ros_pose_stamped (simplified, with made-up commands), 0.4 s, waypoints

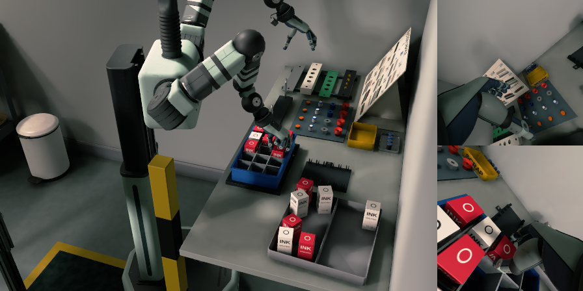R 407 -35 83, 0 0 -100, 96 -28 0, 26, tips 13 13 105, 13 65 106, 6 38 52, -8 36 47. L 469 228 344, 0 0 -100, -100 0 0, 81, tips 13 10 103, 18 -89 104, 3 -89 105, -11 -90 102. Base. Camera 359 -1401 1076, -10 81 -58, 99 10 -3
right_pose: {position: {x: 0.4068, y: -0.0355, z: 0.0833}, orientation: {x: -0.800, y: -0.600, z: 0.000, w: 0.001}}
right_gripper: {position: 0.0262}
right_thumb: {thumb_x: 0.0135, thumb_y: 0.0128, thumb_z: 0.1047}
right_index: {index_x: 0.0128, index_y: 0.0655, index_z: 0.1056}
right_middle: {middle_x: 0.0055, middle_y: 0.0378, middle_z: 0.0523}
right_ring: {ring_x: -0.0082, ring_y: 0.0363, ring_z: 0.0466}
left_pose: {position: {x: 0.4689, y: 0.2280, z: 0.3442}, orientation: {x: 0.707, y: -0.707, z: -0.001, w: 0.001}}
left_gripper: {position: 0.0806}
left_thumb: {thumb_x: 0.0126, thumb_y: 0.0103, thumb_z: 0.1033}
left_index: {index_x: 0.0177, index_y: -0.0890, index_z: 0.1043}
left_middle: {middle_x: 0.0034, middle_y: -0.0895, middle_z: 0.1053}
left_ring: {ring_x: -0.0106, ring_y: -0.0901, ring_z: 0.1021}
base: {forward: 0.0000, left: 0.0000, turn_left: 0.000}

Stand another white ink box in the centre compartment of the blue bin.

right_pose: {position: {x: 0.4109, y: -0.0380, z: 0.1109}, orientation: {x: -0.800, y: -0.600, z: 0.002, w: -0.002}}
right_gripper: {position: 0.0273}
right_thumb: {thumb_x: 0.0135, thumb_y: 0.0118, thumb_z: 0.1046}
right_index: {index_x: 0.0128, index_y: 0.0660, index_z: 0.1056}
right_middle: {middle_x: 0.0055, middle_y: 0.0367, middle_z: 0.0585}
right_ring: {ring_x: -0.0082, ring_y: 0.0352, ring_z: 0.0512}
left_pose: {position: {x: 0.4688, y: 0.2277, z: 0.3443}, orientation: {x: 0.707, y: -0.707, z: -0.001, w: 0.000}}
base: {forward: -0.0003, left: 0.0000, turn_left: 0.000}
